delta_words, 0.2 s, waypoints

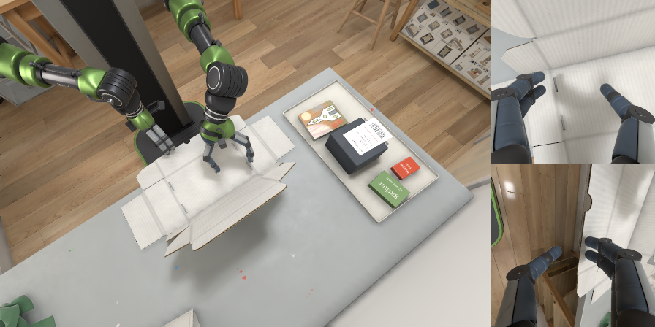R -303 708 357, 42 79 -44, 59 -61 -54, 35, tips 0 -26 146, 12 26 146, -12 25 147. L -76 652 274, 27 86 -44, -94 14 -31, 83, tips 0 51 146, 12 -50 147, -12 -50 147. Base. Camera 1497, -6 92 38, 100 6 0

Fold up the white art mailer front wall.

R right 0 tipaway 0 open 1t500500500i500500500m500500500 L left 27 down 21 near 4 tipaway 7 ccw 17 tipleft 9 open 2t500500500i500499500m500499500 B500500500
